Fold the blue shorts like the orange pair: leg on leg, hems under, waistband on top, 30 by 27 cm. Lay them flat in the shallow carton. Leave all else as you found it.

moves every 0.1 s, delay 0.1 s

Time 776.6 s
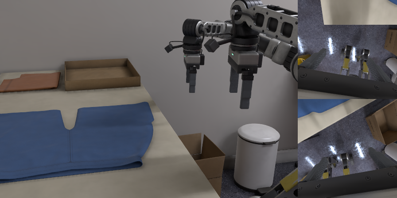C520 R536600558500600500501500600110e584556611 L554576458500600500501500600110e592534398

hold
R500498500 L500498500
R500492500e500492500 L500492500e500492500
R500485500e500484500 L500485500e500484500
R500479500e500480500 L500479500e500480500
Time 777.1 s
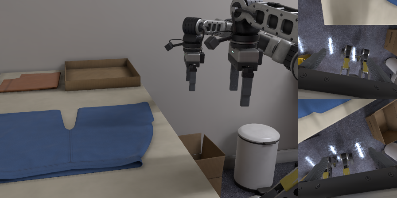C520 R536597558500600500501500600110e584555611 L554573458500600500501500600110e592532398

R500475500e500479499 L500475500e500479501
R500477500e500479499 L500477500e500479501
R500479500e500480500 L500479500e500480500
R500481500e500480500 L500480500e500480500
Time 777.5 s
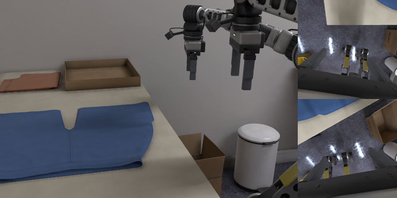C520 R536588558500600500501500600110e584545611 L554564458500600500501500600110e592523398

R500481500e500480500 L500481500e500480500
R500480500e500480500 L500481500e500480500
R500480500e500480500 L500481500e500480500
R500481500e500480500 L500481500e500480500
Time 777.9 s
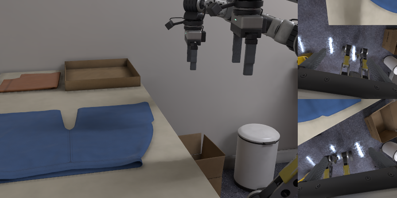C520 R536579558500600500501500600110e584536611 L554555458500600500501500600110e592514398

R500481500e500480500 L500481500e500480500
R500484500e500482501 L500483500e500481499
R500490500e500486501 L500490500e499486499
L500497500
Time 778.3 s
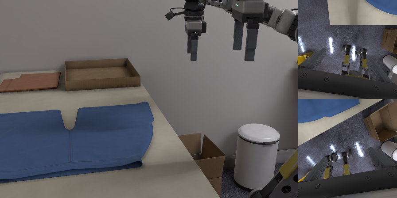C520 R536570558500600500501500600110e584528611 L554546458500600500501500600110e592505398

hold
hold
hold
hold
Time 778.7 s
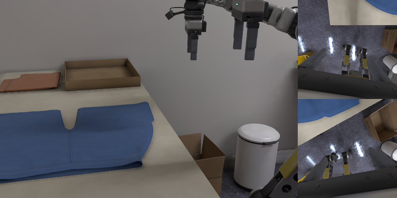C520 R536570558500600500501500600110e584526611 L554546458500600500501500600110e592504398

B500500499
B500500494
B500500485
B500500476
R500500501 L500500501 B500500468
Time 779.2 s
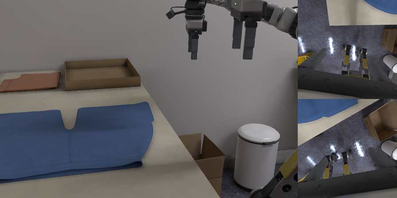C520 R537570561500600500504500600110e587526612 L553546460500600500504500600110e590504399

B500500461
R501500501 L500500501 B500500453
B500500446
B500500440
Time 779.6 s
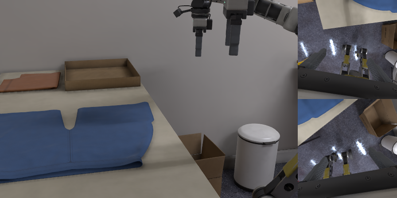C520 R545570573500600500515500599110e600526619 L549546471500600500515500599110e578504406

B500500435
B500500430
B500500426
B500500423
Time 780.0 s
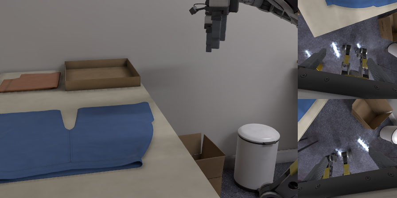C520 R562570592500600500535500594110e625526625 L545546491500600500535500594110e560504422

B500500421
L500500501 B500500421
B500500421
B500500421
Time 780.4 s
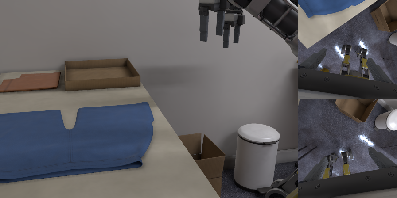C520 R586570609500600500556500583110e655526627 L545546516500600500556500583110e543504445

B500500422
B500500425
B500500429
B500500434
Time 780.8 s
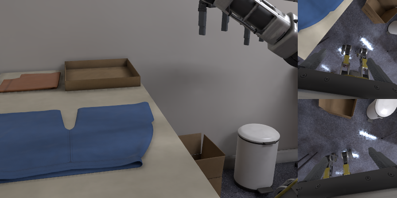C520 R610570620500600500573500569110e685526621 L551546537500600500573500569110e532504471

B500500439
L500499499 B500500445
B500500452
L499500499 B500500459
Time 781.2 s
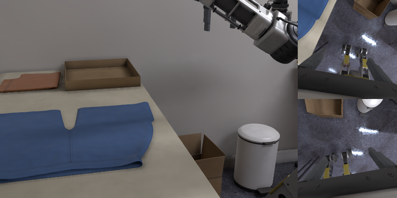C520 R637570624500600500586500551110e707526611 L561546557500600500586500551110e529504493

B500500466
R499500500 B500500474
B500500483
R499500500 B500500492
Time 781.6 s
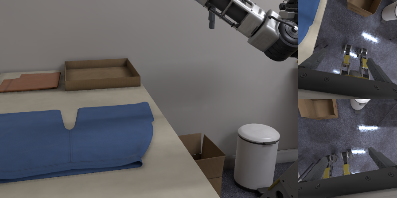C520 R650570625500600500591500541110e718526603 L567546566500600500591500541110e528504506

B504500498
B513500500
B526500500
B538500500
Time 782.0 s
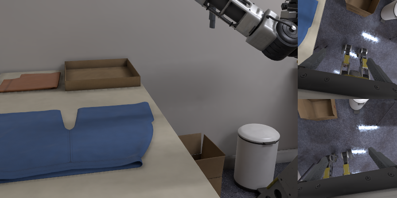C520 R651570626500600500592500540110e719526605 L567545568500600500592500540110e527504510

B548500500
B555500500
B560500499
B562500499
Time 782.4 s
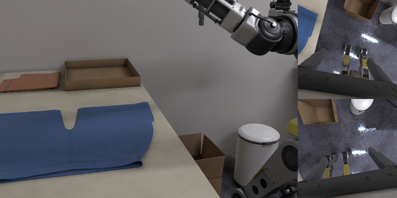C520 R643570645500600500592500540110e710526623 L559546587500600500592500540110e519504528

B561500500
B557500500
L500500499 B551500499
B542500499
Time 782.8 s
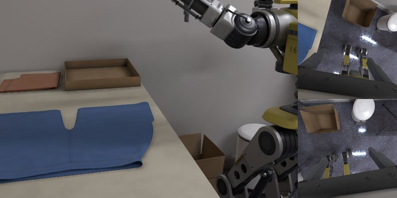C520 R633570667500600500592500540110e700526648 L549546610500600500592500540110e508504553

B531500500
B518500500
B507500500
hold
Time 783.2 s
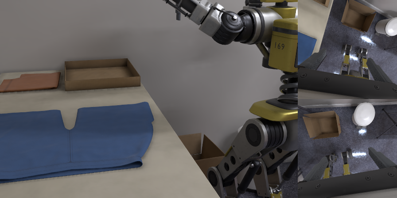C520 R626570684500600500592500540110e694526661 L542546626500600500592500540110e503504567

B500500500
B502500500
B504500500
B505500500
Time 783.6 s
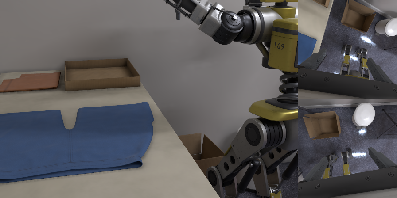C520 R626570684500600500592500540110e694526662 L542546626500600500592500540110e502504567

B505500500
B506500500
B507500500
B508500500
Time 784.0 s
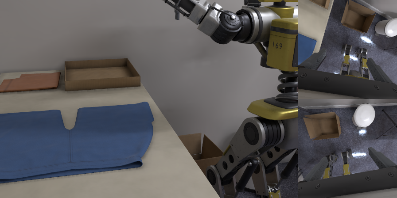C520 R625570686500600500592500540110e693526664 L541546628500600500592500540110e502504569

B508500500
B508500500
B509500500
B509500500
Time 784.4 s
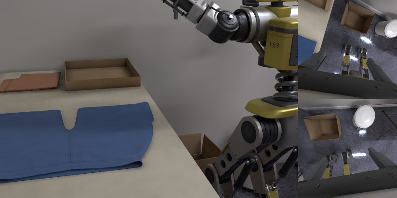C520 R624570689500600500592500540110e692526667 L540546631500600500592500540110e500504573

B510500500
B510500500
B510500500
B510500500
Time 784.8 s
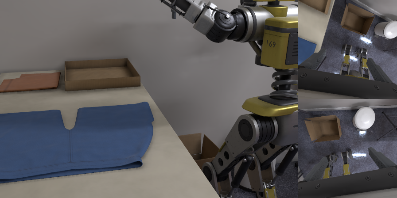C520 R622570693500600500592500540110e690526671 L538546635500600500592500540110e498504577

B511500500
B511500500
B510500500
B510500500
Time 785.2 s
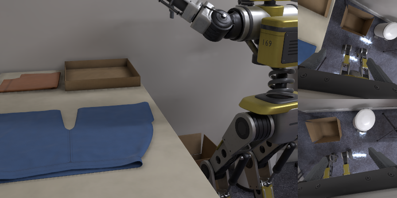C520 R620570697500600500592500540110e688526675 L536546639500600500592500540110e496504581

B510500499
B510500499
B509500500
B508500500
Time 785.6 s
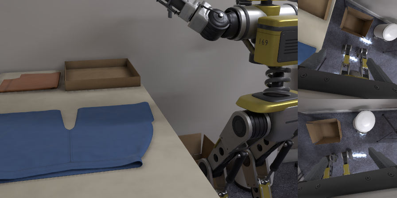C520 R619570702500600500592500540110e686526679 L534546644500600500592500540110e495504585

B508500500
B508500500
B507500500
B506500500
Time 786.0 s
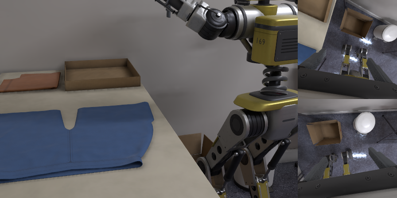C520 R617570705500600500592500540110e685526683 L533546647500600500592500540110e493504589

B505500500
B505500500
B504500500
B503500500
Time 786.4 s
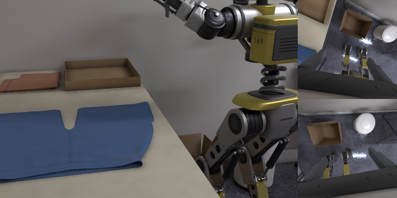C520 R616570707500600500592500540110e684526685 L532546650500600500592500540110e492504591

hold
hold
hold
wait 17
B500500502
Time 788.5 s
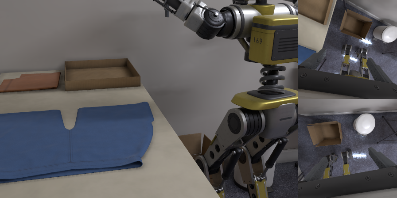C520 R616570708500600500592500540110e684526686 L532546650500600500592500540110e492504591

B500500507
B500500514
B500500521
R499500500 B500500528
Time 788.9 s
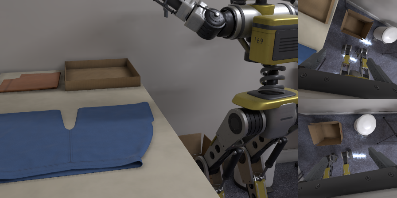C520 R612570708500600500591500542110e681526687 L530546648500600500591500542110e492504589

B500500535
L499500499 B500500542
B500500548
B500500553
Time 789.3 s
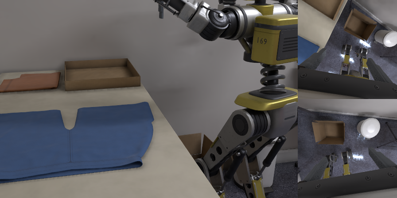C520 R598570708500600500585500553110e670526694 L523546638500600500585500553110e492504576

B500500559
R499500500 B500500564
B500500568
B500500572
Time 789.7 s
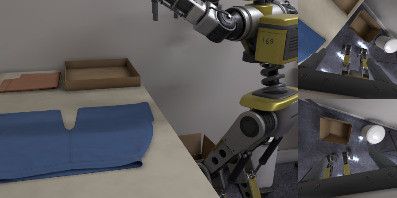C520 R575570703500600500574500568110e649526703 L514546621500600500574500568110e496504555

B500500575
B500500577
B500500579
B500500581
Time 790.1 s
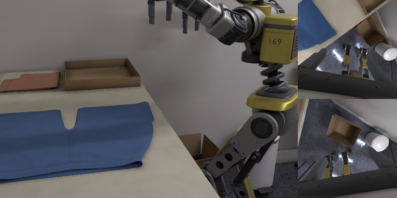C520 R548570692500600500556500583110e621526710 L509546598500600500556500583110e506504530

B500500582
B500500582
B500500581
B500500580
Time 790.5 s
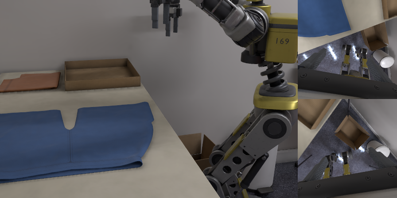C520 R523570673500600500533500594110e589526709 L509546572500600500533500594110e523504506

B500500578
B500500575
B500500571
B500500568
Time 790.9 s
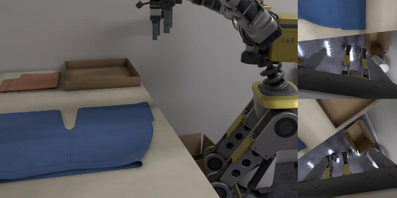C520 R505570650500600500510500600110e560526700 L515546549500600500510500600110e545504487

B500500564
B500500559
B500500554
B500500548
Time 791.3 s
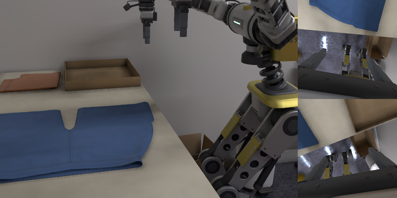C520 R494570629500600500490500600110e538526688 L524546531500600500490500600110e565504476

B500500542
R501500501 B500500535
B500500528
L500500501 B500500521
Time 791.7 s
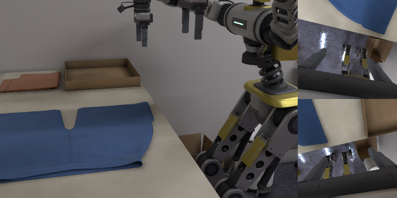C520 R490570615500600500478500598110e525526678 L531546521500600500478500598110e580504472

B500500515
R500500501 L499500501 B500500507
hold
hold
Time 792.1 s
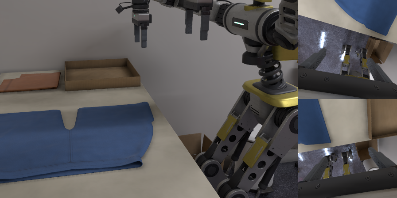C520 R489570610500600500474500597110e521526674 L533546518500600500474500597110e586504471

hold
hold
R500501499500501500460 L499501499500501500460
R500502499500502500460 L498503498500502500460
R500503498500503500460 L497505496500503500460
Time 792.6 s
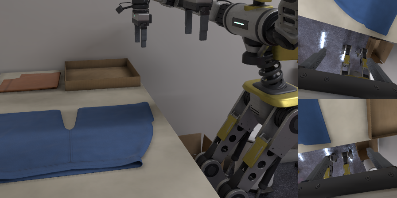C520 R489570610500600500476500597087e521526674 L533546518500600500475500597110e585504471

R501505496500504500484 L496507494500504500500
R501507495500506500500 L494510492500506500500
R501508494500508500500 L492513491500508500460
R502510492500510500500 L490515489500510500481
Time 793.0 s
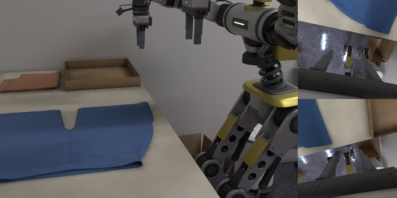C520 R489573609500600500483500599056e520527673 L531550516500600500483500599065e585506469

R502512491500512500500 L489518486500512500500
R502514490500514500500 L487521484500514500500
R502515489500515500500 L486523483500515500500
R502516488500516500500 L485525481500516500500
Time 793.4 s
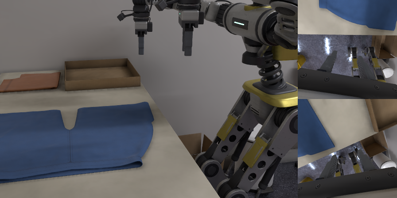C520 R490577605500600500500500600056e519528671 L526557510500600500500500600055e583512467

R502517488500517500500 L484526480500517501500e497512496
R502517487500517500500 L483526480500517501500
R502518487500517500500 L483526480500517500500
R502518487500517500500 L483527480500517500500
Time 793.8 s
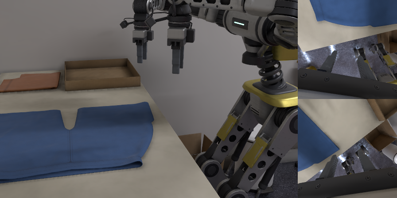C520 R491586599500600500528500596056e516530667 L518570501500600500528499596055e581518465

R502517487499518500500 L484527480499518501500
R503517487499518500500e496502490 L484526480499518501500
R502517487500517500500 L483526480500517500500
R502517487500517500500 L483527480500517500500
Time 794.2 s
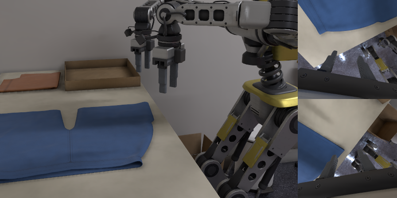C520 R492593594500600500551500586056e514532662 L511580493500600500550500587055e578524465

R502518487500517500500 L484527480500518500500e491511502
R502517487500517500500 L484526480500518501500e490509503
R503517487500518500500 L483526480500517501500
R503518487500518501500 L483526480500517500500
